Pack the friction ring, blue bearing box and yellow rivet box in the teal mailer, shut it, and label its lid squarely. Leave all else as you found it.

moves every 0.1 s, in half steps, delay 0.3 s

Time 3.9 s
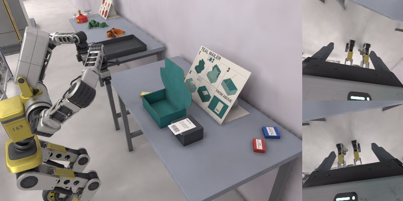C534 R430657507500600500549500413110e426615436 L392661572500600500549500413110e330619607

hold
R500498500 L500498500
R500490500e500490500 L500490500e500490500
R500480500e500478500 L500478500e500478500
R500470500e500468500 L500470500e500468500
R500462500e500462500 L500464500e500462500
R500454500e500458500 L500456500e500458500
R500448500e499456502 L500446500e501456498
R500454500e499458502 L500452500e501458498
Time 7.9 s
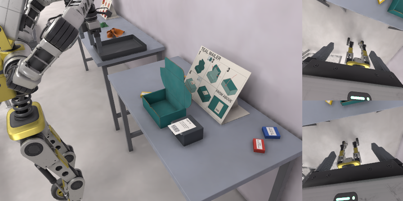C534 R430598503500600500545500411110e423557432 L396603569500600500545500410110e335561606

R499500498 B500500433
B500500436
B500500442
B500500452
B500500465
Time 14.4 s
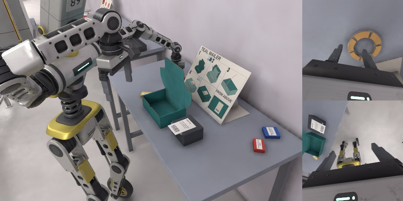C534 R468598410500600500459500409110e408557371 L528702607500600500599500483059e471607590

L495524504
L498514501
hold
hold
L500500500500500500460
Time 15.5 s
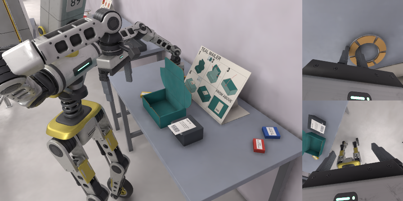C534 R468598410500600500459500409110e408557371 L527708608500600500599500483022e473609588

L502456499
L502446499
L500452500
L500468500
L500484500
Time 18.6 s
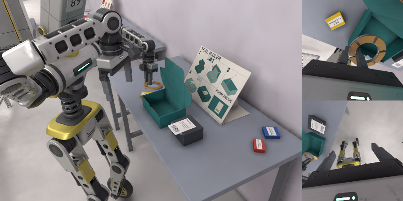C534 R468598410500600500459500409110e408558372 L485674539494599489561495421022e450604599

L525570462
L512582482499500498500
L501586496
L501572502
L501556502
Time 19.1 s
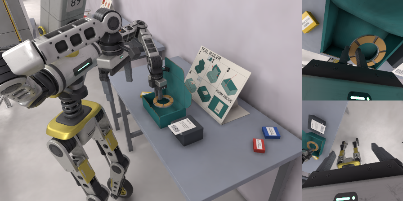C534 R468598410500600500459500409110e408557371 L497689522500600500555500416022e478607585

L498540501
L498524501
L500510500
hold
hold
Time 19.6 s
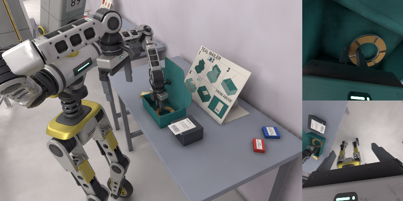C534 R468598410500600500459500409110e408557371 L496706521500600501555500417022e482612580

L501500502501500502518
hold
hold
hold
L500498500
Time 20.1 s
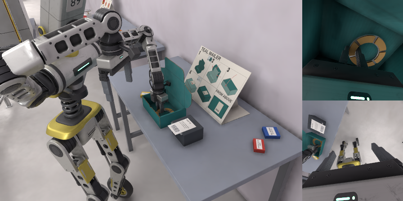C534 R468598410500600500459500409110e408557371 L497706522500600500555500416040e482612580

L500478500
L500454500
L500426500
L499404498500500500504
L498390494500502500500
L499384488500504500506
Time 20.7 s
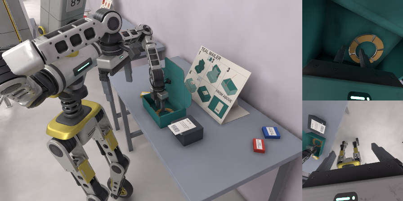C534 R468598410500600500459500409110e408557371 L497699522500600500555500416040e479609584

L501384473500508500500
Re500500500 L501386458501512502505e528474480
L501390444502514501500
L501394435502516499505
L500398432500516500500
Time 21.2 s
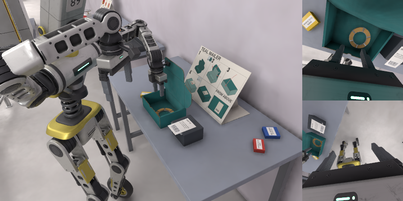C534 R468598410500600500459500409110e408557371 L497668517500600499551499414055e477603585

L501400429501516502500
L500406432501512502500e546450434
L500414438500508500500e535448437
L500432454500506500500
L500456471
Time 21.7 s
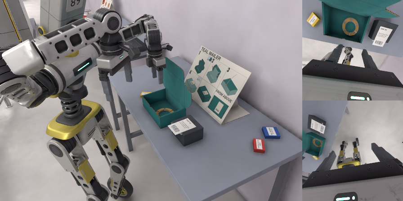C534 R468598410500600500459500409110e408557371 L497639500500600500538500408060e491592569

L501478487
hold
hold
hold
B501500497
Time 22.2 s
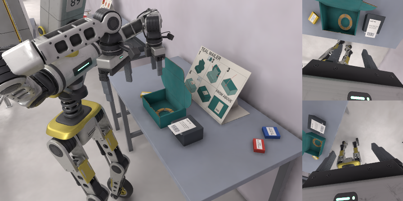C534 R468598410500600500459500409110e408557371 L497626491500600501535500406060e495586561

B505500488
B512500474
B519499461
R501502496 L503502495 B524499450
B528499441
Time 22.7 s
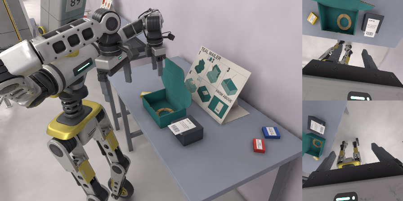C534 R467598407500600500455500411110e406557370 L499626486500600500531500405060e500586557

L499500498 B531498434
B533497429
B534497427
B533498428
B531498432
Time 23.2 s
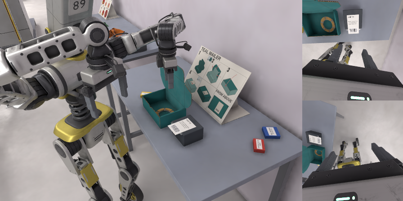C534 R461598384500600500436500423110e393557362 L511626454500600500509500400060e528586522

B529498437
B525499445
B520499456
B515500469
B509500481
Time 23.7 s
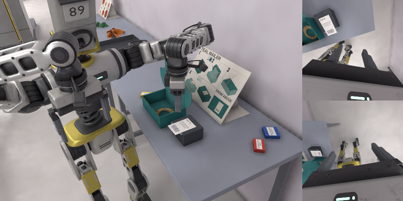C534 R449598362500600500419500442110e378557358 L515626416500600501483501401060e548586479

R502500501
L501498504
hold
hold
hold
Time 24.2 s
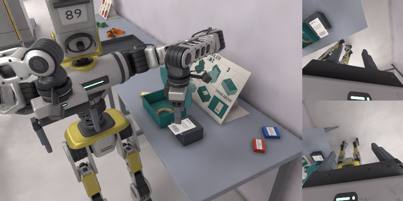C534 R445598357500600500415500447110e374557358 L514626407500600500477500403060e552586467

R500500500
hold
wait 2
L517510508500500500503
L538524517500500500507
L561538527
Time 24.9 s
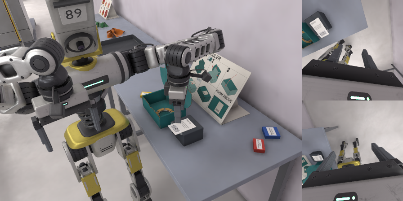C534 R445598357500600500415500447110e374557358 L514626408500600500477500403060e552586467

L580546534498500501504
L590550540
L595550543498502501504
L599550544496502501500
L599548545494502500504
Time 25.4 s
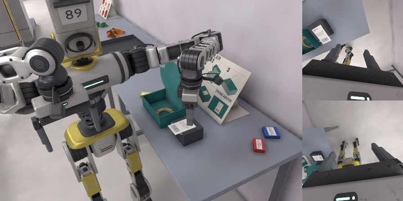C534 R445598357500600500415500447110e374557358 L529635414500600499477499403071e553595484

L597546546493500498500
L597544546495500497504
L599544545495500497500
L600546547495500495505
L600546549494498491500
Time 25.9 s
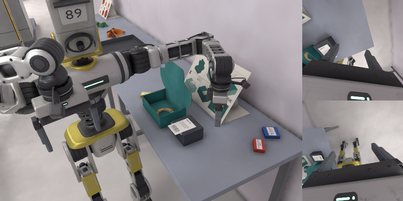C534 R445598357500600500415500447110e374557358 L557649426499600495476495403083e549601502

L600544547495498489504
L600544547497496488500
L600546547496496486505
L600546547497494482500
L600546547499492480504
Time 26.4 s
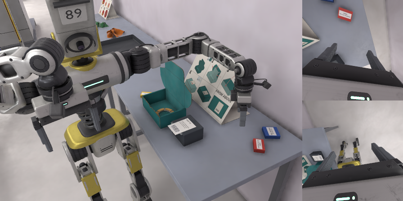C534 R445598357500600500415500447110e374557358 L585661440505599490476492403091e546603508

L602550547499492475500
L599554545503492472500
Re500500500 L595562545504490470500e514506469
L585570539502490470500
L561576525501494479500
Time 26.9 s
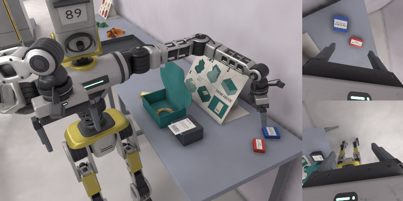C534 R445598357500600500415500447110e374557358 L613675454524597490481495402100e547605505

L530584512501496489500
L512570499500498494500
L501548496
L499524496
hold
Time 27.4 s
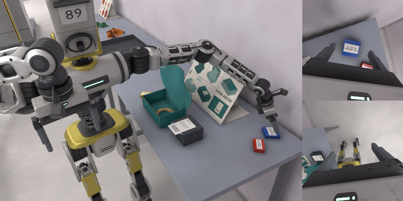C534 R445598357500600500415500447110e374557358 L629695462541591495487500401100e551610494

L499502496
hold
hold
hold
L498512501
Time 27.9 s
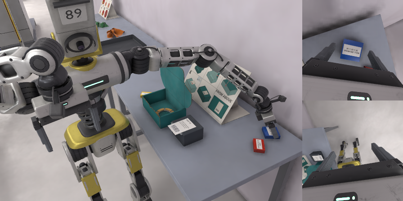C534 R445598357500600500415500447110e374557358 L629700462542591494487500401100e551612492

L496524501
L498528501
L499526502
L499516502
hold
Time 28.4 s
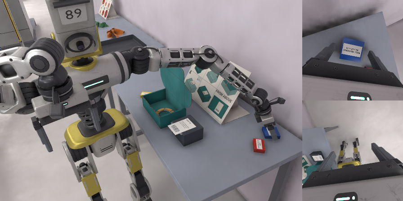C534 R445598357500600500415500447110e374557358 L629704462542591494487500401100e551614490

hold
L500500500500502500460
L500500500500502500460
L500500500500500500460
L498500501500500500484
L500498500
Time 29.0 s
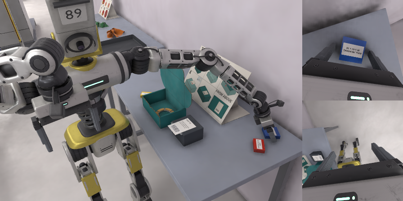C534 R445598357500600500415500447110e374557358 L629706462542591494486500401083e551615489

L500486500
L500470500
L500456500
L500448500
L500456500
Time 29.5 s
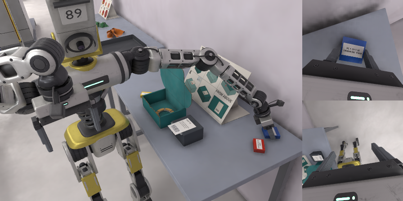C534 R445598357500600500415500447110e374557358 L629705462542591494486500401065e551613491

L500470500
L499484498
hold
L500498500
hold
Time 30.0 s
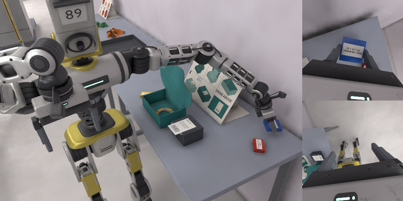C534 R445598357500600500415500447110e374557358 L629694462542591494486500401065e550609496

L498498499
L489486489
L474472474501500502500
L455456458501500504500
L440444446502500508500
L431436436503502510500
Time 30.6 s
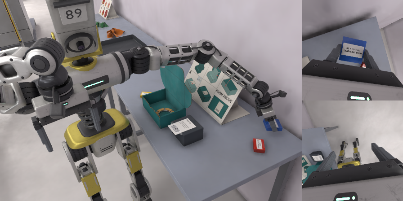C534 R445598357500600500415500447110e374557358 L627692460542591494486500401065e550608499

L426434433503504512500
L424434434501506512500
L424432434501508512500
L423432432501512510500
L423432430500514508500
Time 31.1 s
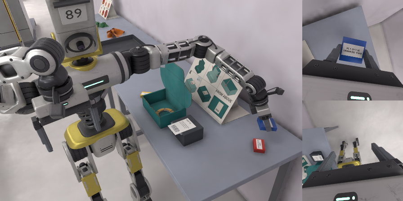C534 R445598357500600500415500447110e374557358 L609676444535594495484501401065e548604503

L425434431499514504500
Re500500500 L425432431498516501500e508482477
L425432431497518497500
L425432431496520495500
L426434433496520493500
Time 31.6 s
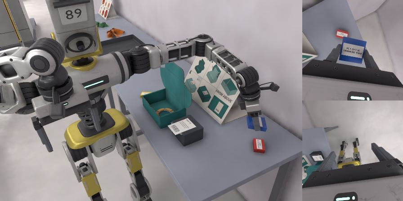C534 R445598357500600500415500447110e374557358 L588657426528596492473500404065e550601498

L426432433495518491500
L426432433495516489500
L426434433495514491500e507466440
L429438438498510492500
L435444445498506494500
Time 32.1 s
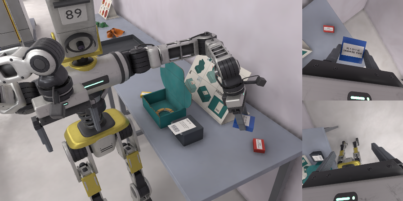C534 R445598357500600500415500447110e374557358 L568638408533593483456499410065e553596487

L452458459499504496500
L470474473
L486486487
hold
L500500500498502501500
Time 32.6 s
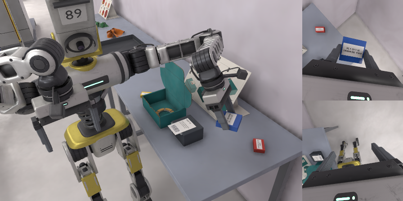C534 R445598357500600500415500447110e374557358 L551624393537591479450501413065e552588472

hold
L500500500500500500500
L500498500
B495500505
B487500512
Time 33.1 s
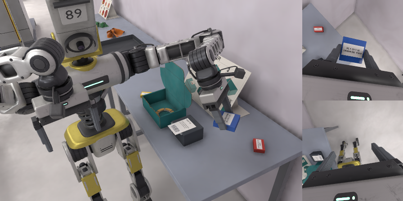C534 R445598357500600500415500447110e374557358 L550623392537590478449500414065e552588471

B478500521
L498496507 B470499529
L499498504 B462498537
R501500502 B454498544
L499498502 B448498551
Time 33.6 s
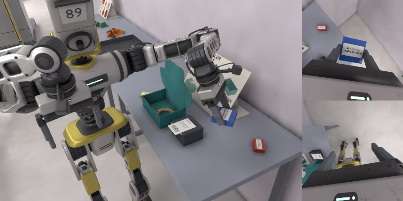C534 R446598364500600500418500443110e375557362 L549623404538591480454500411065e546588486

B443497556
L499498502 B439497560
B435496563
B433496565
B432496566
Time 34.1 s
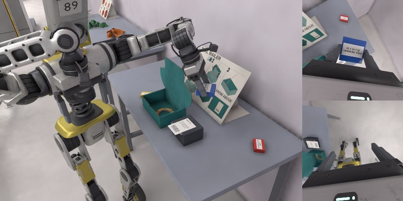C534 R447599392500600500430500429110e377557378 L540624451541591488471500404065e520588534

B432496565
L500498500 B434496564
B437496562
B440496559
B445497554
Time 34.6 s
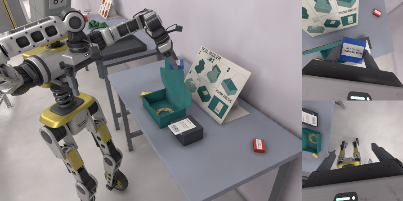C534 R438598428500600500450500414110e375557397 L514623509542591498496500400065e474588584

B451498548
B458499541
L501500498 B465499534
R501500498 B473499526
L501500496 B482500518
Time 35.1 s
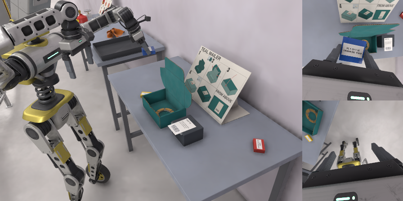C534 R425598456500600500469500405110e370557412 L482623551542590507517500401065e429588615

L503500495 B491500510
R503502497 B500500506
R501502498 B513500512
B527501524
B539501536
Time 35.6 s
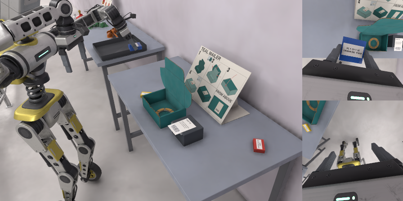C534 R419598465500600500476500403110e368557415 L468623564541590510524500403065e415588622

R507502502 L505502503 B549502546
B556503553
B559503557
L501500502 B559503557
B556503554
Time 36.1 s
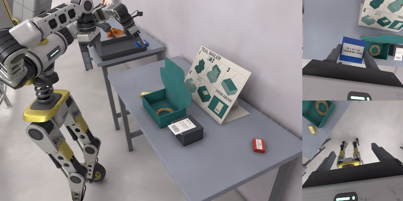C534 R444598472500600500489500401110e406557417 L481623576540590515536500407065e422588628

B550503548
B541502539
B529501528
L497496497 B516500515
L497496497
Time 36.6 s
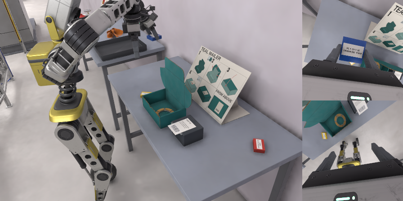C534 R483599491500600500509500400110e453557429 L498623601536591523554500416065e428588639

R495498497 L497496497
hold
hold
hold
hold
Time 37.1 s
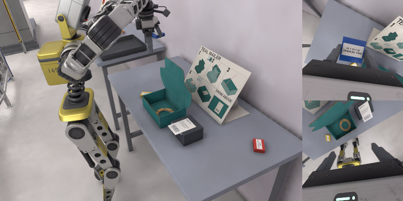C534 R489598495500600500513500401110e459557431 L500623605535590524558500418065e429588640

hold
L491510484
L484524465
L476538442501502498500
L469548424503504497500
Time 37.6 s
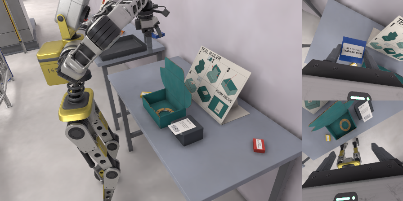C534 R489598495500600500513500401110e460557431 L500623605535590524558500418065e430588640

L468554411507510494500
L474556405511514489500
L480556402513518486500
L487554400514522484500
L493552398513522486500e583512415
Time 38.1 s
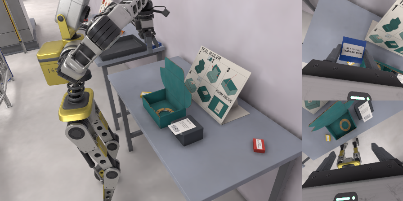C534 R490598495500600500513500401110e460557431 L493636586540588526553501415065e440590634

L499552397510520491500e579512402
L505554395503514497500e570524398
L507554395497508505500e557536404
L511554395490500515500
L515554396483494521500
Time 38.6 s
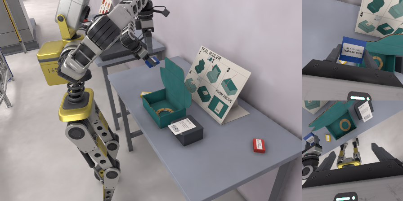C534 R490598495500600500513500401110e460557431 L491652557555579527537506407065e462595610

L521552403482492519500
L525550410486492516500
L529554417491496511500
L531558425
L525570448
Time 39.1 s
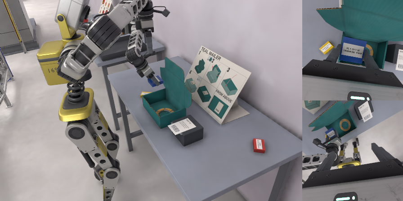C534 R490598495500600500513500401110e460557431 L495667529542589520540501408065e470606587

L517580471
L509584489
L504580499
L501566504
L501550504
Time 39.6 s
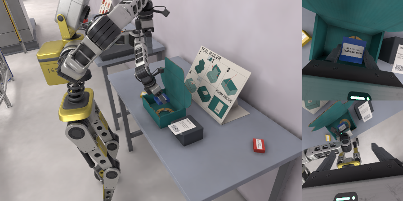C534 R490598495500600500513500401110e460557431 L501686514539590518541500409065e470618573

L501536502500498500500
L500524500
L500512500
hold
hold
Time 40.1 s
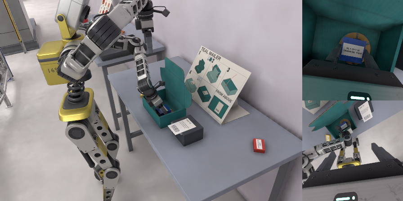C534 R490598495500600500513500401110e460557431 L501702514539590518541500409065e468625570

hold
L500498500500500500518
hold
hold
hold
L500490500
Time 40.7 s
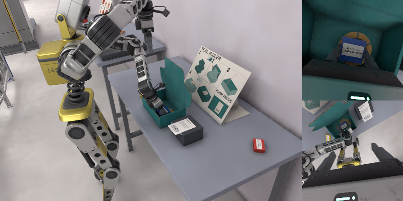C534 R490598495500600500513500401110e460557431 L501702514539590518541500409081e468625570

L500472500
L500446500
L500424500
L494420514499506502500e510460537
L481432536496520509500e506464567
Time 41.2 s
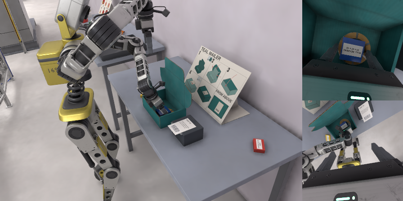C534 R490598495500600500513500401110e460557431 L501698514539591518541500409083e469622571

L469456560496532516500
L458482582495540520500
L451498594495544518500
L448506599496544516500
L448508599497540513497
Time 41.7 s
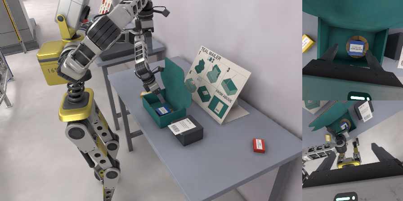C534 R490598495500600500513500401110e460557431 L496681524534594509524500403083e469612592

L451510600499534511500
L453518600502530508500
L455530595503526503500
L466550573504518501500
L482572540
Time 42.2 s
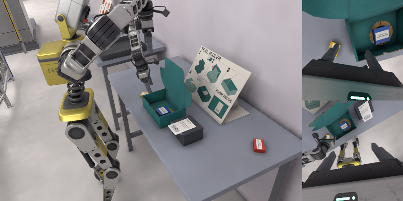C534 R490598495500600500513500401110e460557431 L483682551523597495487498401080e453609624

L494574516
L497556503
L500532500500500500500
L500512500
hold
